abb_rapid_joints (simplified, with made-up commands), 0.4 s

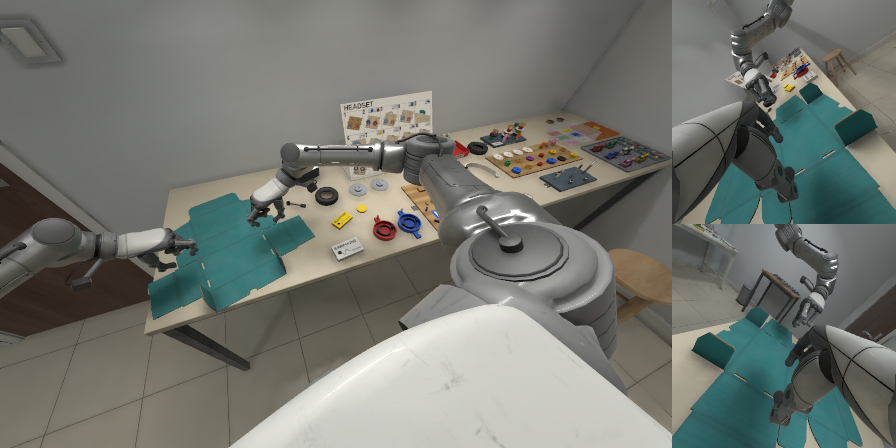R joints 56 52 -60 94 115 -51 -57, 629 -123 81, 0 25 -97, 0 97 25, 27, tips 15 21 123, 17 80 123, 7 47 81, -11 43 71. L joints 56 52 -60 93 116 -52 -58, 631 122 82, -1 -25 -97, 1 97 -25, 27, tips 15 -21 122, 17 -80 124, 6 -47 80, -11 -43 71. Torso joints 732. Base. Camera 120 -44 627, 53 -36 -76, -56 -83 0
T_ROB_R: MoveAbsJ [56.1,52.4,-60.0,93.8,115.2,-50.6,-56.6], v10, fine, tool0;
T_ROB_R: g_MoveTo 26.5;
T_ROB_R: Set_thumb [14.8,21.1,122.6];
T_ROB_R: Set_index [16.6,80.4,123.3];
T_ROB_R: Set_middle [6.7,47.2,80.6];
T_ROB_R: Set_ring [-10.9,43.4,71.0];
T_ROB_L: MoveAbsJ [56.5,51.9,-60.0,92.8,116.0,-51.5,-57.6], v10, fine, tool0;
T_ROB_L: g_MoveTo 26.5;
T_ROB_L: Set_thumb [14.8,-20.8,122.4];
T_ROB_L: Set_index [16.6,-80.1,123.8];
T_ROB_L: Set_middle [6.5,-47.0,79.9];
T_ROB_L: Set_ring [-10.7,-43.2,71.5];
Set_torso [732.2];
Set_base [0.0,0.0,0.0];

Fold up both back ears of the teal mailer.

T_ROB_R: MoveAbsJ [60.1,43.1,-59.6,71.8,113.9,-60.2,-65.2], v300, fine, tool0;
T_ROB_R: g_MoveTo 26.6;
T_ROB_R: Set_thumb [14.5,21.3,122.6];
T_ROB_R: Set_index [16.2,80.6,124.1];
T_ROB_R: Set_middle [6.4,47.2,80.0];
T_ROB_R: Set_ring [-10.9,43.6,71.4];
T_ROB_L: MoveAbsJ [60.7,42.5,-59.9,70.7,114.4,-61.0,-66.5], v300, fine, tool0;
T_ROB_L: Set_thumb [14.6,-20.8,122.4];
T_ROB_L: Set_index [16.3,-79.9,123.8];
T_ROB_L: Set_middle [6.4,-47.7,80.0];
